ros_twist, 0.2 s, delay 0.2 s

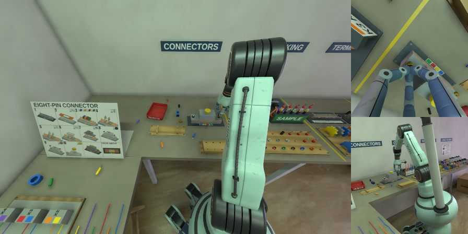R 229 -453 79, 0 0 -100, 56 83 0, 0, tips 0 -6 146, 4 4 146, -6 2 146. Base. Head -45 45. Camera 39 154 609, 50 -50 -71, -70 -71 0

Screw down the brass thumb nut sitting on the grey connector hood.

twist: {linear: {x: 0.003, y: -0.001, z: -0.001}, angular: {x: 0.03, y: 0.00, z: -2.11}}
gripper: {position: 0.026}
thumb: {thumb_x: 0.000, thumb_y: 0.005, thumb_z: -0.001}
index: {index_x: 0.000, index_y: -0.009, index_z: -0.001}
middle: {middle_x: 0.005, middle_y: 0.001, middle_z: -0.001}
cmd_vel: {linear: {x: 0.000, y: 0.000}, angular: {z: 0.00}}
head: {pan: 0.00, tilt: 0.00}
